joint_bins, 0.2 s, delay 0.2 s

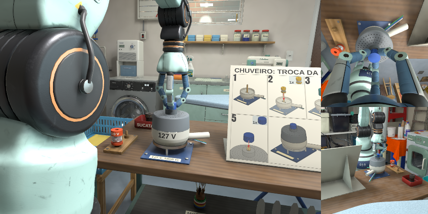R joints -11 6 115 -3 49 111, 382 70 950, 0 -1 -100, -14 -99 0, 22, tips 0 -19 145, 16 7 146, -16 13 146. Torso joints 208. Base. Camera -176 -263 1079, 81 54 -21, 56 -83 2

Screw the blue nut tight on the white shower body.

128 128 128 127 129 140 13 128 128 128 128 128 128 128 128 128 128 128 128 128
